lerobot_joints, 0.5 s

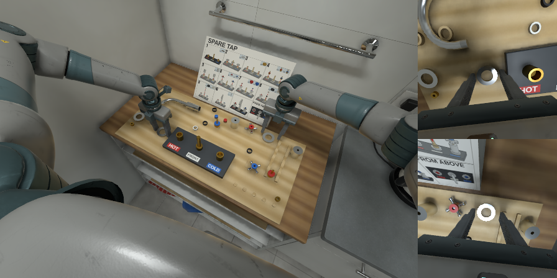R joints 73 10 -98 66 -101 73 -115, 678 -21 50, 0 0 -100, -10 -99 0, 64. L joints 83 62 -124 102 76 -52 40, 502 440 23, 0 0 -100, -10 -99 0, 64. Torso joints 826. Base. Head 24 56. Camera 121 32 738, 50 23 -83, 41 -91 0
{"right_j1.pos": 73.3, "right_j2.pos": 9.8, "right_j3.pos": -98.1, "right_j4.pos": 65.7, "right_j5.pos": -101.2, "right_j6.pos": 73.3, "right_j7.pos": -115.3, "right_grip.pos": 50, "left_j1.pos": 83.4, "left_j2.pos": 61.8, "left_j3.pos": -123.9, "left_j4.pos": 102.0, "left_j5.pos": 75.9, "left_j6.pos": -52.0, "left_j7.pos": 40.4, "left_grip.pos": 50, "t1.pos": 825.5, "forward.pos": 0.0, "left.pos": 0.0, "turn_left.pos": 0.0, "pan.pos": 24.2, "tilt.pos": 56.3}

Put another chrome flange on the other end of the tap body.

{"right_j1.pos": 73.3, "right_j2.pos": 9.8, "right_j3.pos": -98.1, "right_j4.pos": 65.7, "right_j5.pos": -101.2, "right_j6.pos": 73.3, "right_j7.pos": -115.3, "right_grip.pos": 50, "left_j1.pos": 84.2, "left_j2.pos": 62.3, "left_j3.pos": -123.6, "left_j4.pos": 102.7, "left_j5.pos": 76.4, "left_j6.pos": -52.9, "left_j7.pos": 40.1, "left_grip.pos": 30, "t1.pos": 825.6, "forward.pos": 0.0, "left.pos": 0.1, "turn_left.pos": 0.0, "pan.pos": 24.2, "tilt.pos": 56.3}
